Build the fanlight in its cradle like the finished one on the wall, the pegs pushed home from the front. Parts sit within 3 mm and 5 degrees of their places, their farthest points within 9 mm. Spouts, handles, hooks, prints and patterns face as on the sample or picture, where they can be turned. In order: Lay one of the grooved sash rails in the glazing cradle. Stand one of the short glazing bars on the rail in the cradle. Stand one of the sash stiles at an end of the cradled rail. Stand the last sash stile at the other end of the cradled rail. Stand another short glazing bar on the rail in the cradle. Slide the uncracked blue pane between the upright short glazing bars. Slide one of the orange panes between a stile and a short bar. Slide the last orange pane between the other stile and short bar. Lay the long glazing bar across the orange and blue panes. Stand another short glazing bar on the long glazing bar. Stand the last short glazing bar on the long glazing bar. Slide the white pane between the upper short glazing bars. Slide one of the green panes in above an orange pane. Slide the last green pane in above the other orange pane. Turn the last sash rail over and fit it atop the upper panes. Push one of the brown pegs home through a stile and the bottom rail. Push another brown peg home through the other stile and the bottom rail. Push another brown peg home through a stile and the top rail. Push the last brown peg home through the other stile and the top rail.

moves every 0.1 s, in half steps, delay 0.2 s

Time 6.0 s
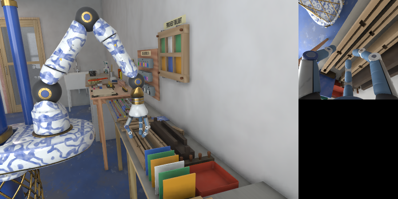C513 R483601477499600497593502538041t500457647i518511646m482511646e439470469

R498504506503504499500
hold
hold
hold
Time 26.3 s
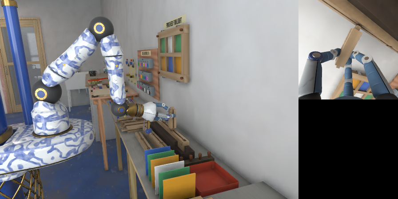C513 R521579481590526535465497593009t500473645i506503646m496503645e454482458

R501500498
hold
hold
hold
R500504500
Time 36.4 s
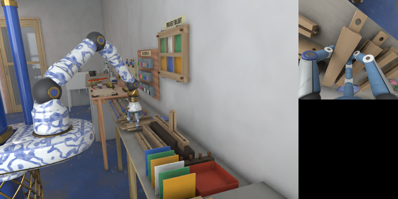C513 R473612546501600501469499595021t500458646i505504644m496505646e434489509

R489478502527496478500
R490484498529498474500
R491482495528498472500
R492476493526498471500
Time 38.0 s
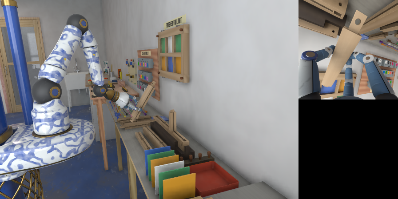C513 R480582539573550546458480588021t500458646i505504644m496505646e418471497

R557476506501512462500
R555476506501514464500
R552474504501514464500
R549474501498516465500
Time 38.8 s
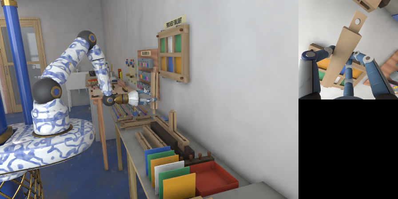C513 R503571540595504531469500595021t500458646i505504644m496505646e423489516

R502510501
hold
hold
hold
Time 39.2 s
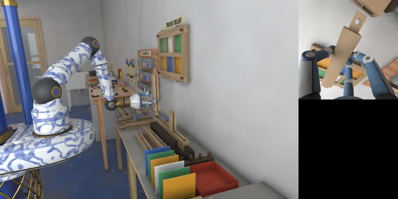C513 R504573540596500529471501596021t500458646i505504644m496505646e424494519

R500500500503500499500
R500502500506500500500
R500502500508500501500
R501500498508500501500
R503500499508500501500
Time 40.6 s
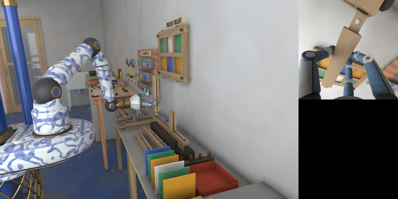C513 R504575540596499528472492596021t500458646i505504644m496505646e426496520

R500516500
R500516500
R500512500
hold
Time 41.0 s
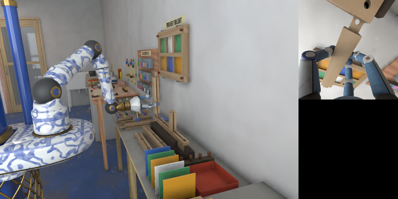C513 R504578540596499528471493596021t500458646i505504644m496505646e426499521

hold
hold
R500512500
R500522500e511518504
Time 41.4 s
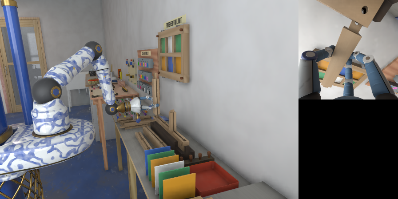C513 R504579540596499529471493596021t500458646i505504644m496505646e427500521

R500526500
R500524500
R500520500
R500518500
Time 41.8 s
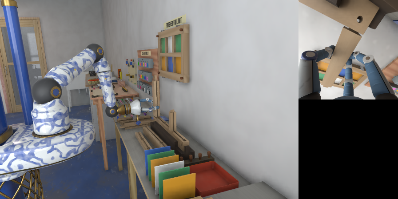C513 R504582540596499529471493596021t500458646i505504644m496505646e428503522

R499514502m533479466
R499508504i470480470
hold
hold
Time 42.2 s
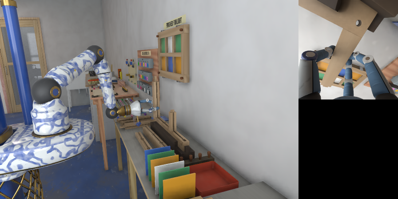C513 R504583540596498528471494596021t500458646i504504644m495505646e428505523

Rt500511497i484489488m520487483
Rt500485500i511505502m491503500
Rt500479499
Rt500477498i512506503m491505501
Rt500494499i509505502m491505501
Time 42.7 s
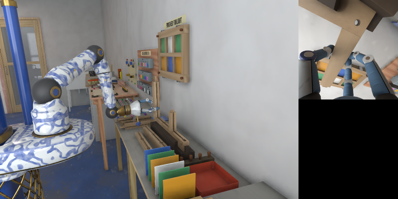C513 R504584541596499529471493596034t500447646i509506644m490505645e428505523

Rt500508501
Rt500513502
hold
Rt500505500
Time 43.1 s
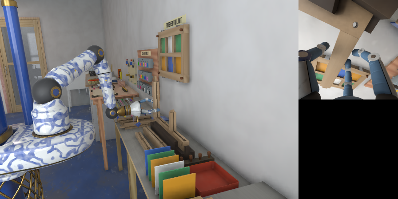C513 R504584541596499529471493596049t500443645i517510646m483510646e428505523

Rt500502500
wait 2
R484500496
R467500492
R453504495502496507500
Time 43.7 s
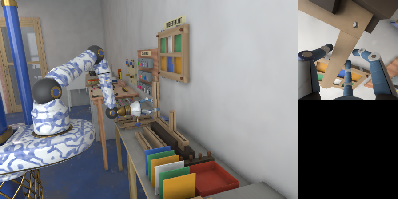C513 R504584540596499529471492596046t500449646i518511647m482510646e428505523

R450510503504494518500
R460518511507492528500
R470522519508490531500
R475524523507488533500
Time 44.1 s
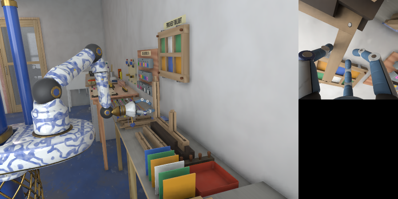C513 R495586540595505531470489595046t500449646i518511647m482510646e425502523

R473524522506488536500
R467520520504488536500
R464518521504488536500
R465516525501486537500
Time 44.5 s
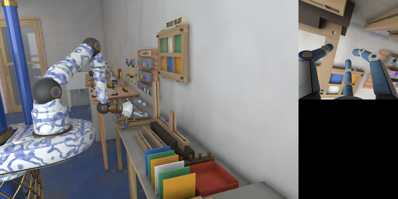C513 R489591544589525538467477592046t500449646i518511647m482510646e425494518

R469510531499486536500
R479504544496486535500
R491500559493488536500
R504494574491488535500
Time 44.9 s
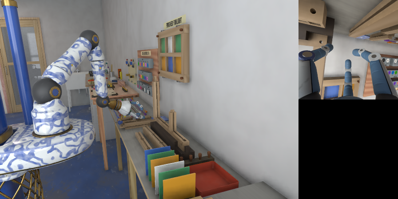C513 R481595550576546546466467588046t500449646i518511647m482510646e426486511

R515488580489488534500
R521482580486486533500
R522480572482488532500
R520492556478490530500
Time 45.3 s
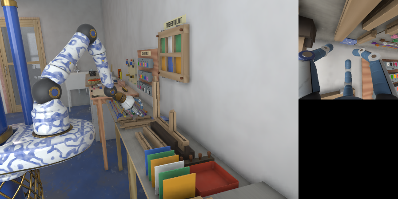C513 R481595564558566548468465588046t500449646i518511647m481510646e425480505

R515510540474492529500
R510534512470494523500
R509550488468496518500
R513556471465500513500
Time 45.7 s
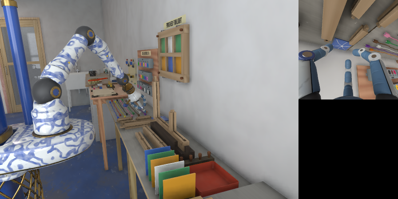C513 R485594577539583539468472591046t500449646i518511647m481510646e421483511

R518552464467502509500
R516542468473502505500
R516528474480504503500
R508516484487502501500
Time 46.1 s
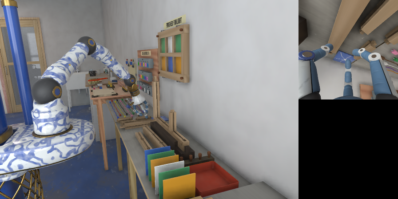C513 R487605571529594518470491595046t500449646i518511647m481510646e419495521

R503508493
hold
R501500498500502500500
hold
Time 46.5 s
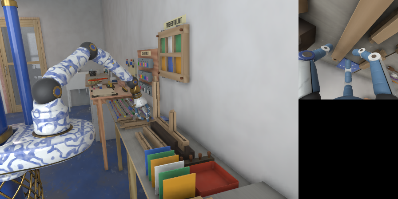C513 R489609568528596508471501596046t500449646i518511647m481510646e419500524

hold
R503514499
R503530499e502522511
R502534501
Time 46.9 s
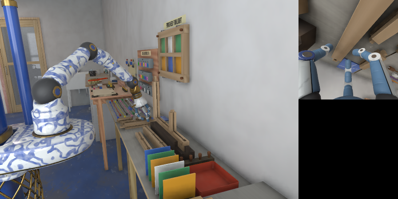C513 R489609567528596508472501596046t500449646i518511647m481510646e419500525

R499528502
R500516500
hold
hold
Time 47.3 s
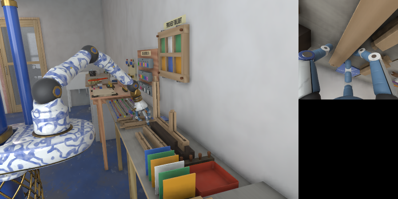C513 R490616567528596507472501596046t500449646i518511647m481510646e420505527

Rt500503500i498499500m502499500
Rt500505500i496497500m504498500
Rt500505500
Rt500505500i496497500m504498500
Rt500505500i496498500m504498500
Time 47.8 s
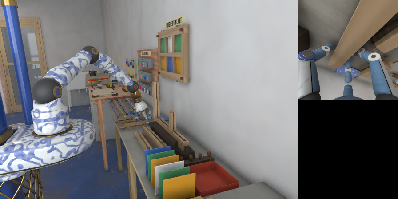C513 R490616567528596508471501596042t500452646i517510647m483510646e420505527

Rt500505500i496498500m504498500
Rt500500501i495497500m504498500
Rt500499500i500500499m504497500
Ri500500499m505497500
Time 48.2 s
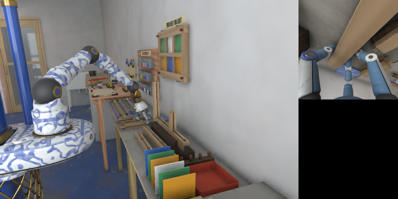C513 R490616567528596508471501596033t500457646i513508647m487508647e420505527

Rm502498500
Rt500514497i484491491m513492491
Rt500526493i472483479m526485478
Rt500535488i465479469m533480467
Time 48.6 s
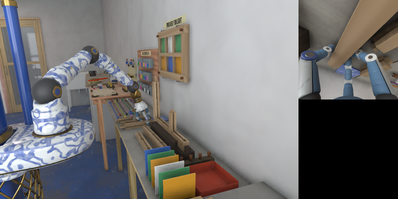C513 R490616567528596508471501596031t500455647i512507646m490506647e420505527

Ri471481473m530480470
Rt500534488m530480471
Rt500533488i471480471m531481470
hold
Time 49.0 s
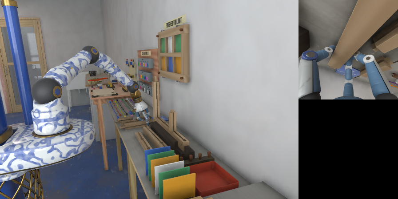C513 R490617567528596508471501596021t500459646i504505644m494505644e420505527

Re517492489
Re534484478
Re540482472
Re540486472
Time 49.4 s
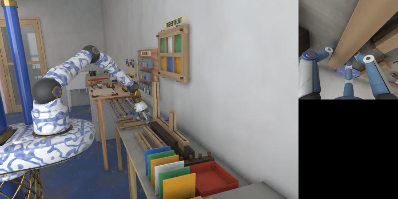C513 R490617567528596507471501596021t500459646i504506644m494506644e424503525

Re540490472
Re541490470
Re541494470
R501496498e541496470
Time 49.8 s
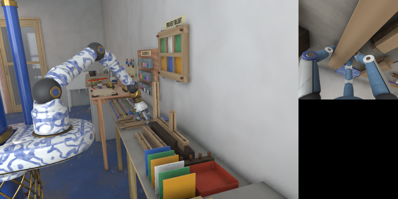C513 R490617568528596508471501596021t500459646i504506644m494506644e432501519

R501480498e524488475
R499462497500502500500e503476482
R486440491501508496500
R472426479505516491500
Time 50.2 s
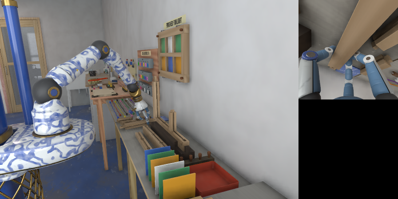C513 R490614567528596508472501596021t500459646i504506644m494506644e437499514

R459426466507524488500
R454438457507530486500
R453446455508534484500
R452448452510536485500
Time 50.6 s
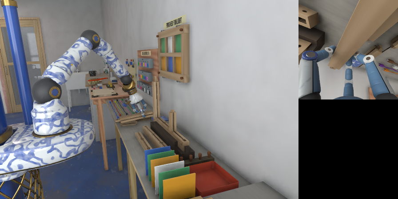C513 R483598561538592507487497599021t500459646i504506644m494506644e423484511

R454448451510536485500
R459448450511536483500
R464452453511536483500
R469454450510536485500
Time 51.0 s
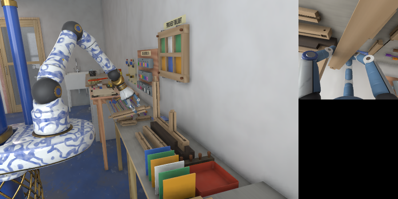C513 R475588552548587505509490599021t500459646i504506644m494506644e407476509

R475454448512534485500
R479454447514534484500
R483458449514534484500
R487460448514534484500
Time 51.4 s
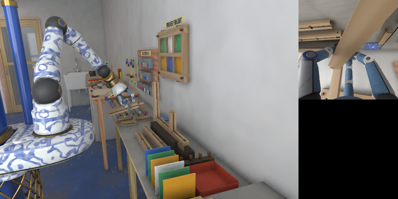C513 R469578541558581500531478592021t500459646i504506644m494506644e390471504

R494462447516532485500
R499464444519532484500
R508466443519532484500
R516470444521532484500
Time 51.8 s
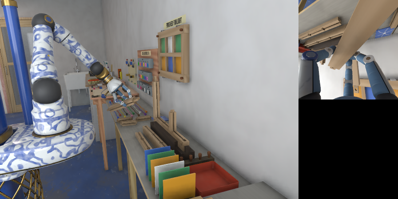C513 R467570530566575495548462579021t500459646i504506644m494506644e379468498

R527476444523530485500m530480470
R534480442523528485500e463522518
R544482440525526486500e472528530
R555484439527524484500e487530540
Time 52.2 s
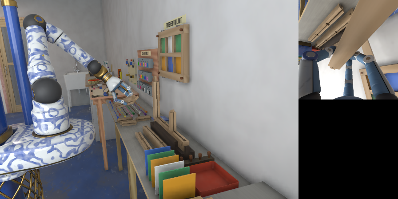C513 R472564518573568491559445559021t500459646i504506644m494506644e370469496

R564490438529522485500e508532548
R565496439531522486500
R565498441530520488500
R562498442532518488500
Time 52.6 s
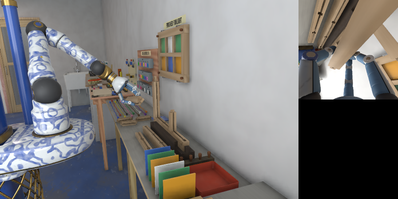C513 R484561505578562491561429535021t500459646i504506644m494506644e368475503

R560500443534518489500
R554500446535518492500e571504520
R552502447535516492500e576496507
R547502449536514494500e581490496
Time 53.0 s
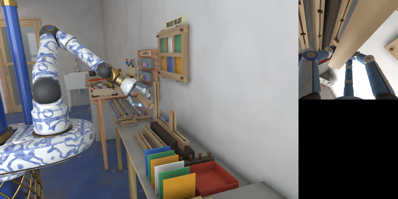C513 R498561492582557495557418505021t500459646i504506644m494506644e383479513

R545502448536514494500e581484483
R540502451536514494500
R537502452536514494500
R535504453537512497500
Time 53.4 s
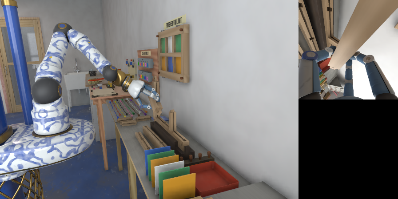C513 R508562481584554501553418477021t500459646i504505644m494506644e400476510

R535504453537512497500
R535504453537512497500
R529504455537512497500e568494455
R527506457537510497500e565500458
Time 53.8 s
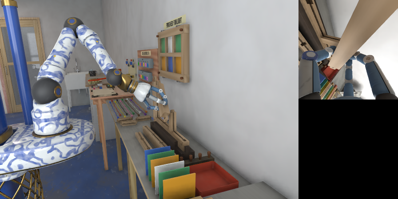C513 R516563472586551507547427451021t500459646i504506644m494506644e416472500

R527506457539510498500e565504456
R525506456539510498500e561506457
R524506458539510498500e558510458
R522506459539508499500e557514457
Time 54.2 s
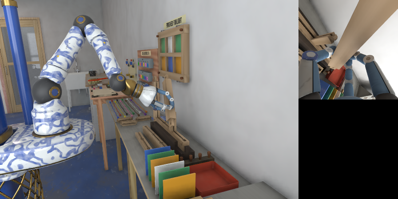C513 R521564464587547514542441431021t500459646i504506644m494506644e427473494

R522508459539508499500e554516458
R522508459537508499500
R519508460537508497500
R519508460539508498500
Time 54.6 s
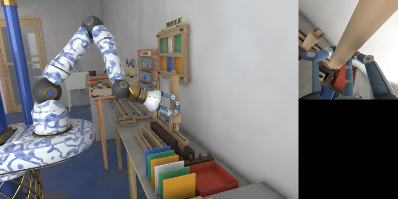C513 R527566455589540521536466413021t500459646i504506644m494506644e442477483

R517508461539508499500
R516512463537508499500
R512522473529506498500
R509532482518504498500e540540483
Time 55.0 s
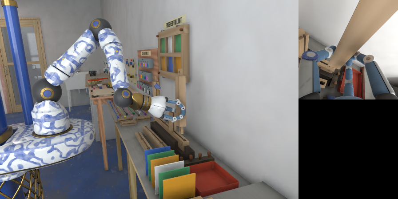C513 R531568447591533526530491405021t500459646i504506644m494506644e451481473

R503526491509500499500
R499514497
R500504500500500500500
hold
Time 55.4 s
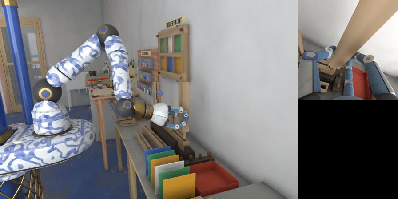C513 R532573444591530527529500404021t500459646i504506644m494506644e457487470

R500498500
hold
hold
R502504501503502499500
R502510501503502497500
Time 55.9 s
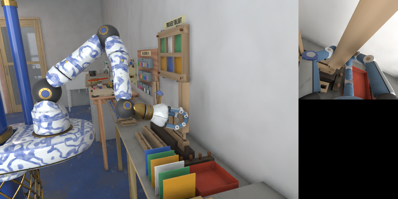C513 R532573444592530527528499404021t500459646i504506644m494506644e457487471

R502508501503502497500
hold
hold
R500504500
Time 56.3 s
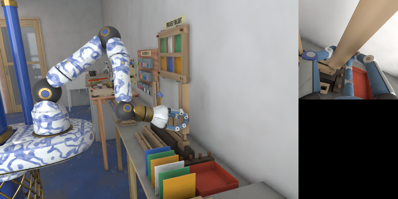C513 R532574444592528526527501404021t500459646i504506644m494506644e459489470

R499512502
R499516502
R500514500
R500516500
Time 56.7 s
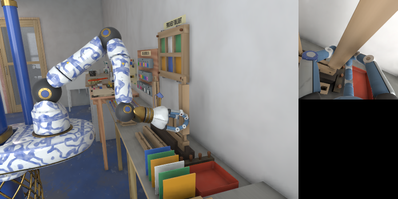C513 R532575445592528526527501404021t500459646i504506644m494506644e459490470

R500516500
hold
hold
hold
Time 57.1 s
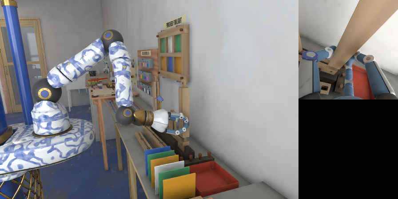C513 R532579445592528526527501404021t500459646i504506644m494506644e461492470

R500512500
R500522500e514522503
R500526500e516526504
R500524500
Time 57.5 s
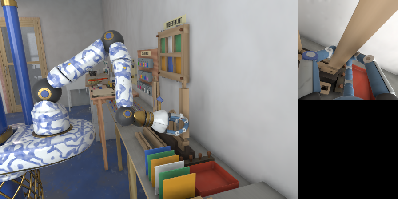C513 R532580445592528526527501404021t500459646i504506644m494506644e463495470

R500520500
R500520500
R501516498i470480471
R501510496
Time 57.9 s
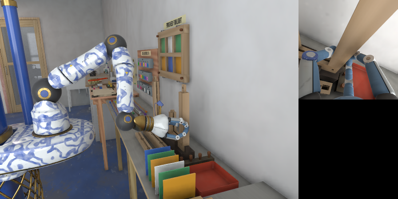C513 R532583445593527527527501404021t500459646i505505644m495506644e465498470

hold
hold
Rt500488500i502499499m497499499
Rt500482499i512505502m488504502
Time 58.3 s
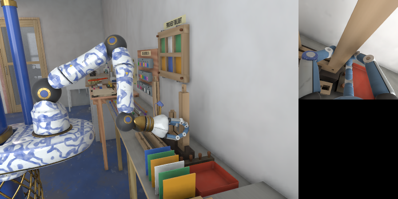C513 R532584445592527527527502404021t500459646i505505644m495505644e465498469

Rt500477498m488505502
Rt500486499i510506503m488506503
Rt500502501m494503502
Rt500510502
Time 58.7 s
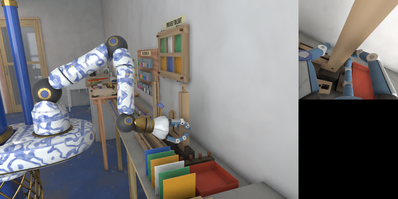C513 R533585444592528526527501404046t500440645i514508645m486508646e465498469

Rt500511502
hold
hold
hold
